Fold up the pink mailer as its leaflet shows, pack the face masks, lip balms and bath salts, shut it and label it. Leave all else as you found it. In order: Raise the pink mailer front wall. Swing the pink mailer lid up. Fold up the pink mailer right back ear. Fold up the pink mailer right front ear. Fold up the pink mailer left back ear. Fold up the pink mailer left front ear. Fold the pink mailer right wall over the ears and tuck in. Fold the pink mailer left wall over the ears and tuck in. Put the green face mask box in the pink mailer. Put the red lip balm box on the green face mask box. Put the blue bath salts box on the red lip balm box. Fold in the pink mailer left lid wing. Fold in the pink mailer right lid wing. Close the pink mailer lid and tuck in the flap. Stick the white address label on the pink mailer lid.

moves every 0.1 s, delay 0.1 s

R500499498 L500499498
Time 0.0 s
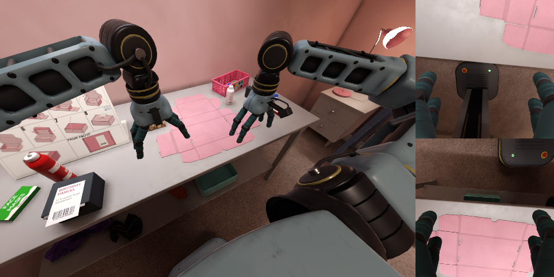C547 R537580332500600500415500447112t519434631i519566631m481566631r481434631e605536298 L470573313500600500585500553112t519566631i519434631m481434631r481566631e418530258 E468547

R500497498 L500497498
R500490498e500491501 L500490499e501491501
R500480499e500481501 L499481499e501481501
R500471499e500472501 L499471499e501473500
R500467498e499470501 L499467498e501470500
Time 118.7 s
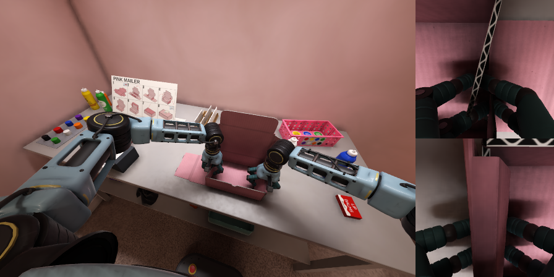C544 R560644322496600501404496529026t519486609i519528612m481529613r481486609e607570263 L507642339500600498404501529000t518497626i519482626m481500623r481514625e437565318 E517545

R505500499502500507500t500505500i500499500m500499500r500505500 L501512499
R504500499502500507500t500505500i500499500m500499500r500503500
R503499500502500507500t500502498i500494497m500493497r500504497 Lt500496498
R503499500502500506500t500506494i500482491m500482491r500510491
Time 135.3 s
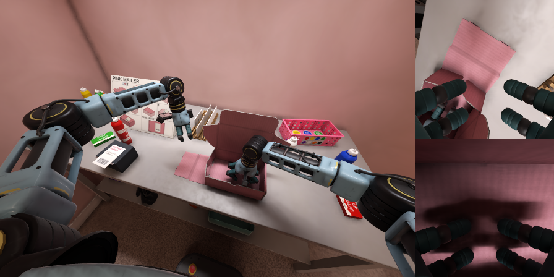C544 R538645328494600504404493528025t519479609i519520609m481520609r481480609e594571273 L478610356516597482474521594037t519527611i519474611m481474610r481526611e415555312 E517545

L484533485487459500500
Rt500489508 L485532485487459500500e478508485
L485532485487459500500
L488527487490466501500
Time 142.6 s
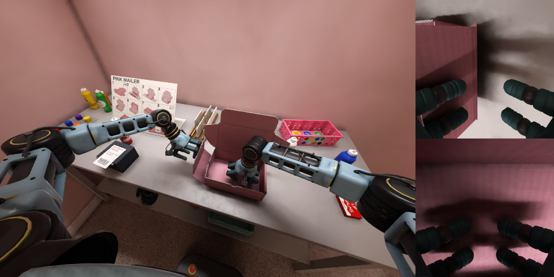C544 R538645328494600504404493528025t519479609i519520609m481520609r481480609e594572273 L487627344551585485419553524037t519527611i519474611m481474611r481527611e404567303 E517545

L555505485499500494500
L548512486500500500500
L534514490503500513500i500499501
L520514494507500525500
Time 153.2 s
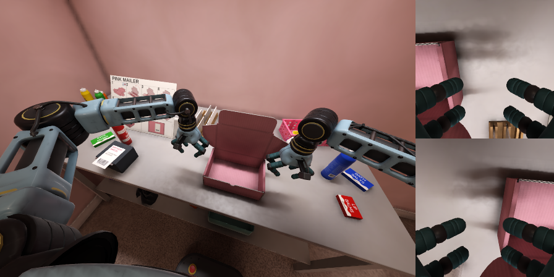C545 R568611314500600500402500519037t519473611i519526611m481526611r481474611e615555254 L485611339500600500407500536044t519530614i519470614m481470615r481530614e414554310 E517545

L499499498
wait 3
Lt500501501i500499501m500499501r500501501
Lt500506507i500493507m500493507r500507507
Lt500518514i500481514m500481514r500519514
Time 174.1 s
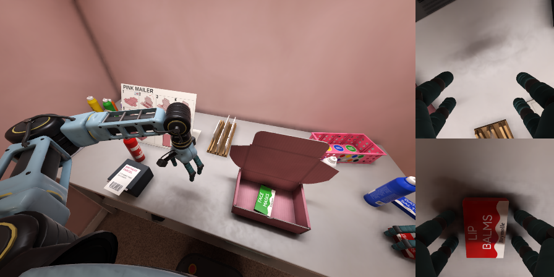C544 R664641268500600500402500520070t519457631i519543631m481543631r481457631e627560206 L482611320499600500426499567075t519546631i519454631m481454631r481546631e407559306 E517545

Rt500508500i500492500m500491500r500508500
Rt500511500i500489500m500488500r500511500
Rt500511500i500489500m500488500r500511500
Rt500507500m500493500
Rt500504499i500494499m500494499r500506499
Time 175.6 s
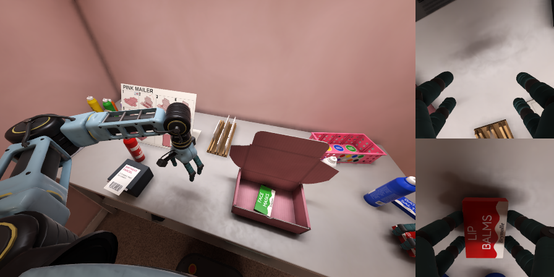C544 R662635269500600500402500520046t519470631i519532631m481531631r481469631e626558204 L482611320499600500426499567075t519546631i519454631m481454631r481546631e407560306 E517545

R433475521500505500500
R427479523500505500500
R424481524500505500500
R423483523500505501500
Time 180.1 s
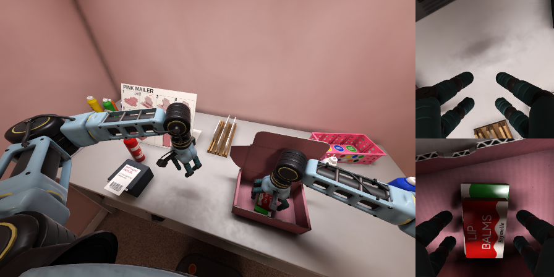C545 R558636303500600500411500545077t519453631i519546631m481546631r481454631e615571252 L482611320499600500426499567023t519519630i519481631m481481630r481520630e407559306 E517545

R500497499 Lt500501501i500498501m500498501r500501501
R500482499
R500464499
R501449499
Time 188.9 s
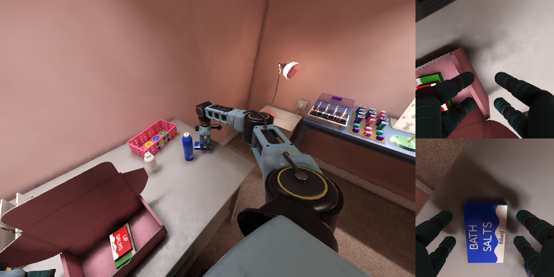C540 R498640402500600500499500400077t519454631i519546631m481546631r481453631e543569341 L410613249499600499408499461023t519520631i519480631m481480631r481520631e391561175 E452540

hold
R500500499
hold
hold
hold
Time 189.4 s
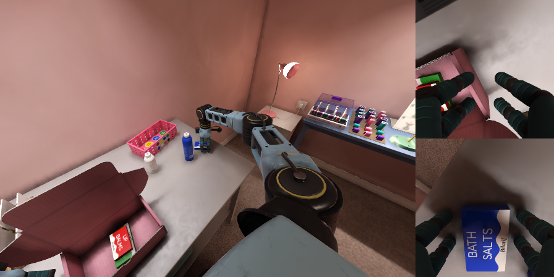C540 R498643402500600500499500400077t519454631i519546631m481546631r481453631e542570341 L410613249499600499408499461023t519520631i519480631m481480631r481520631e391561175 E452540

hold
R500498498
hold
hold
R500499498
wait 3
Rt500512500i500489500m500488500r500511500
hold
Rt500512500i500489500m500488500r500511500
Rt500505500i500491500m500495500r500510500
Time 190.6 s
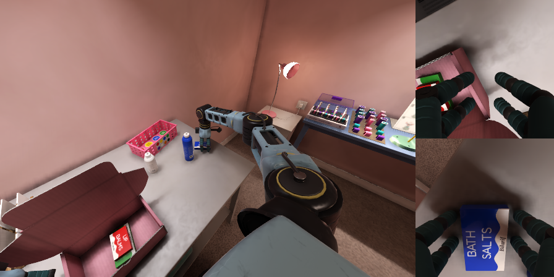C540 R498643401500600500499500400062t519462631i519540632m481539631r481460631e543570341 L410613249499600499408499461023t519520631i519480631m481480631r481520631e391561175 E452540

Rt500505500i500495500m500495500r500505500
Rt500501500i500499500m500499500r500501500
Rt500504499i500495499m500494499r500504499
Rt500505499i500492499m500492499r500506499
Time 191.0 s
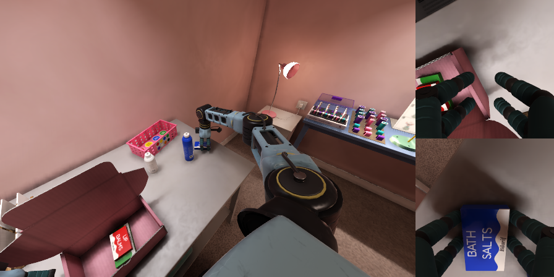C540 R498643401500600500499500400052t519467631i519535632m481535631r481466631e543570341 L410613249499600499408499461023t519520631i519480631m481480631r481520631e391561175 E452540

hold
Rm500493499r500506499
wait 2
R501484498
R503470495500501500500
R511463481500505500500
R521467462500510500500
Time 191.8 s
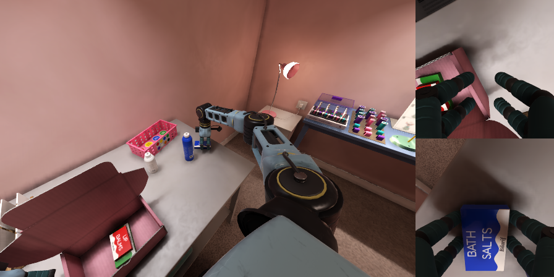C540 R498640401500600500498500400051t519467631i519534631m481534631r481466631e544569341 L410613249499600499408499461023t519520631i519480631m481480631r481520631e391561175 E452540

R527475444500516500500
R527481432500519500500
R516485425499521500500
R502487422499522500500
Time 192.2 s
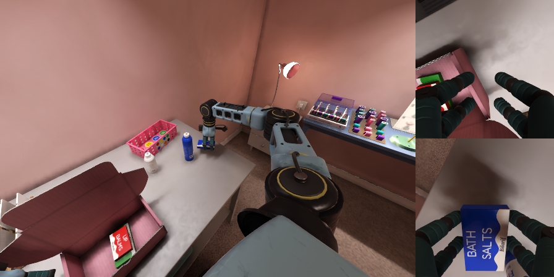C540 R504631388500600501485501401051t519467631i519534631m481534631r481466631e562564338 L410613249499600499408499461023t519520631i519480631m481480631r481520631e390561175 E452540

R487488421499522500500
R478489421499522500500
R472489422498522500500
R468489424498521501500
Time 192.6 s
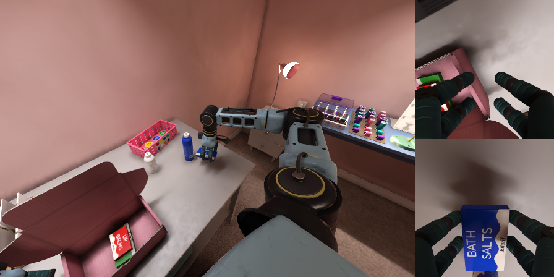C540 R503627365500600502463502407051t519467631i519534631m481534631r481466631e572561333 L410613249500600499408499461023t519520631i519480631m481480631r481520631e390561176 E452540

R464488427498521501500e480503510
R459487429499521501500e470506514
R454486433499521500500e458508518
R450486435499521500500e446510519
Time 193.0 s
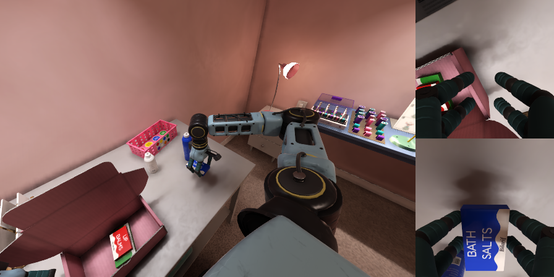C540 R492624343500600501443501418051t519467631i519534631m481534631r481466631e568562335 L410613249499600499408499461023t519520631i519480631m481480631r481520631e390561176 E452540

R447485438499521500500e437510518
R449486442499520501500e436509514
R462489457499515501500
hold
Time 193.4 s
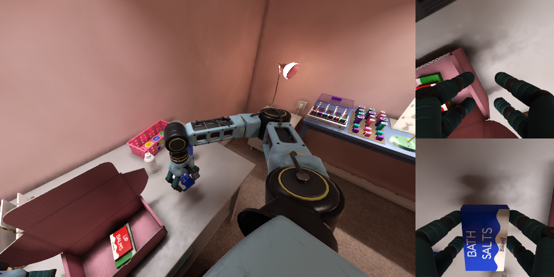C540 R479621326501600501428501431051t519467631i519534631m481534631r481466631e551565341 L410614249499600499408499461023t519520631i519480631m481480631r481520631e391562176 E452540

hold
hold
hold
R500499499
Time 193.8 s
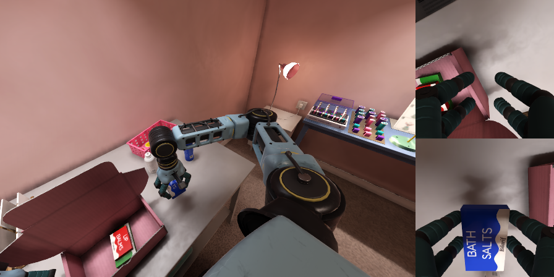C540 R471618318500600500421500438051t519467631i519534631m481534631r481466631e544566342 L410613249499600499408499461023t519520631i519480631m481480631r481520631e391561176 E452540

B499501500
B491504500
B477509500
R502498497501500500500 B463514500
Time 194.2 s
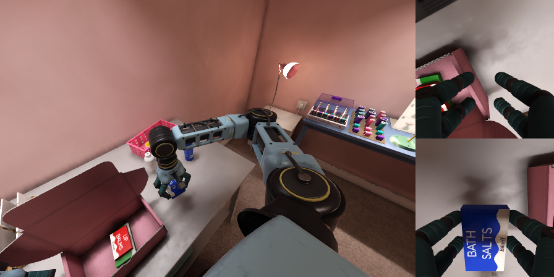C540 R471618318500600500421500438051t519467631i519534631m481534631r481466631e544566341 L410613249500600499408499461023t519520631i519480631m481480631r481520631e391561175 E452540

B458517501
B462515501
B474510500
hold
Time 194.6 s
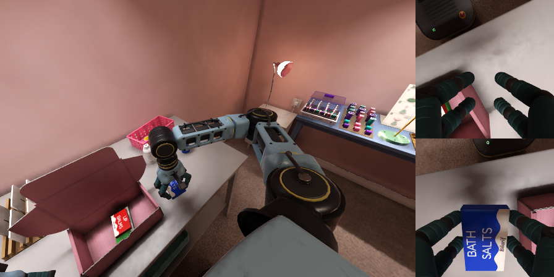C539 R471618318500600501421500438051t519467631i519534631m481534631r481466631e543566344 L410613250499600500408499461023t519520631i519480631m481480631r481520631e390562177 E452540

hold
hold
hold
hold
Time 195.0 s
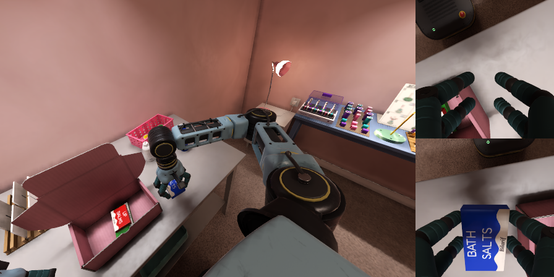C540 R471619318500600500421500438051t519467631i519534631m481534631r481466631e544566341 L410613249500600499408499461023t519520631i519480631m481480631r481520631e391561175 E452540

hold
hold
hold
E501500
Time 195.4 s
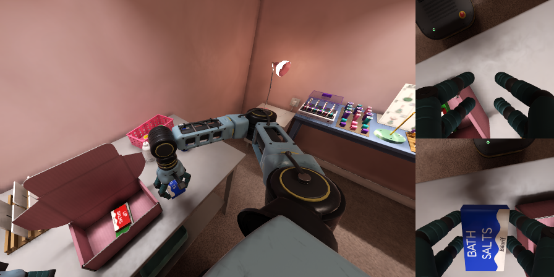C540 R471618318500600501421500438051t519467631i519534631m481534631r481466631e544566342 L410613249499600500408499461023t519520631i519480631m481480631r481520631e390561176 E452540

E513501
E538502
E571505
E605508
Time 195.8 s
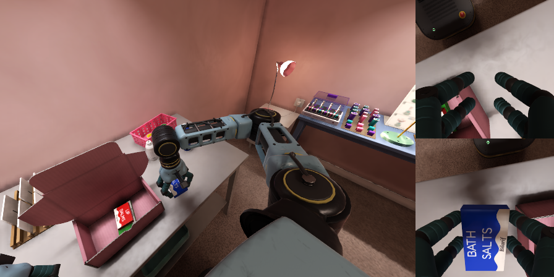C540 R475618319500600500419500442051t519467631i519534631m481534631r481466631e549566340 L411613253499600499406499465023t519520631i519480631m481480631r481520631e388561181 E455540

E631510
E646511
E647511
E634511
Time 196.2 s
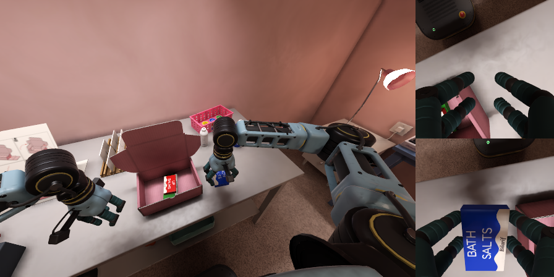C542 R521617321500600500401500486051t519467631i519534631m481534631r481466631e595565305 L433612293499600500401499513023t519520631i519480631m481480631r481520631e380561238 E482542

E609509
E573506
hold
hold
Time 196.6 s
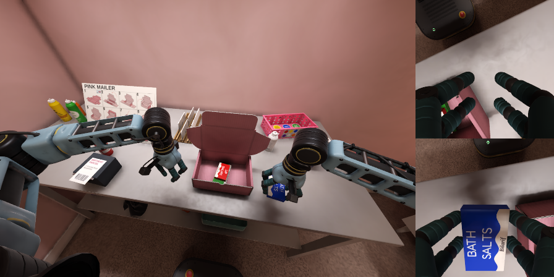C544 R563616301500600500406500535051t519467631i519534631m481534631r481466631e621564251 L473611318499600500419499559023t519520631i519480631m481480631r481520631e400560296 E511544

hold
hold
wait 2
R497499501
R482498512
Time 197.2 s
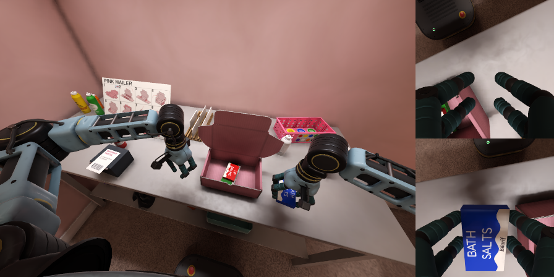C544 R567616297500600500409500541051t519467631i519534631m481534631r481466631e622564244 L478611319499600500422499563023t519520631i519480631m481480631r481520631e404560302 E514545

R465498526
R451498537
R444499542
R442499543
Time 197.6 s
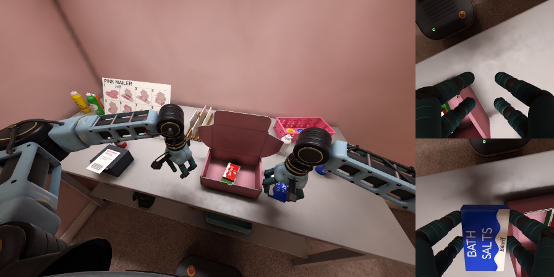C544 R559616304500600500409500541051t519467631i519534631m481534631r481466631e617565254 L478611319499600500422499563023t519520631i519480631m481480631r481520631e403560302 E514545

R441499543
R441500544e444499548
R442502543501501501500e443497542
R448511538
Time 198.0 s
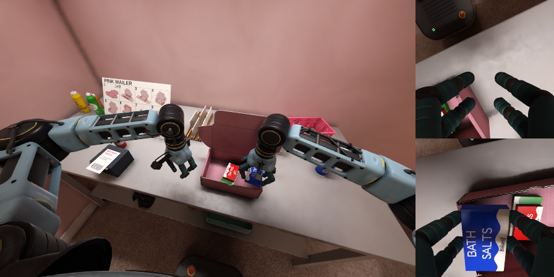C544 R542616317501600499409501541051t519467631i519534631m481534631r481466631e602567270 L478611319499600500422499563023t519520631i519480631m481480631r481520631e404560302 E514545

R458521531
R473532520
R486539510
R495536503
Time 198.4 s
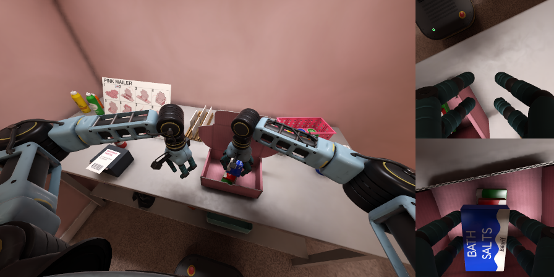C545 R528621328500600499409501541051t519467631i519534631m481534631r481466631e587568279 L478611319499600500422499563023t519520631i519480631m481480631r481520631e404560301 E514545

R499528500
R500517499
hold
hold
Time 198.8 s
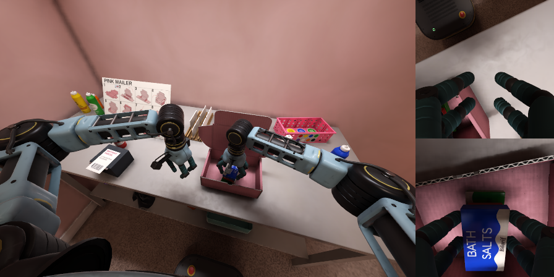C544 R526631329500600499409500542051t519467631i519534631m481534631r481466631e585572279 L478611319499600500422499563023t519520631i519480631m481480631r481520631e404560301 E514545

hold
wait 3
R502499499
hold
R502500499
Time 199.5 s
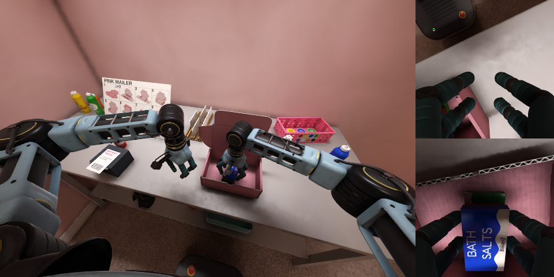C544 R526632329500600500409500541051t519467631i519534631m481534631r481466631e585573279 L478611319499600500422499563023t519520631i519480631m481480631r481520631e404560301 E514545

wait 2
Rt500502500i500496500m500497500r500503500
Rt500501500i500501500m500500499r500501500
Rt500498500i500502500m500502500r500498500
Rt500496500i500504500m500504500r500496500
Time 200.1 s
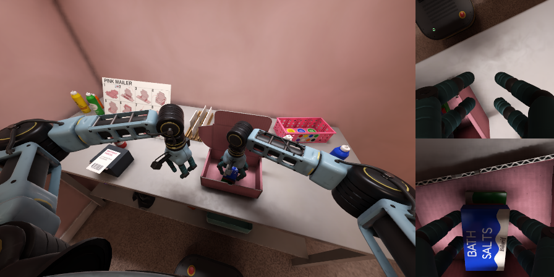C544 R527632329500600500409500542052t519467631i519535632m481535631r481466631e585573279 L478611319499600500422499563023t519520631i519480631m481480631r481520631e404560301 E514545

Rt500489500i500509500m500509500r500490500
hold
Rt500494500i500505500m500506500r500494500
Ri500502499
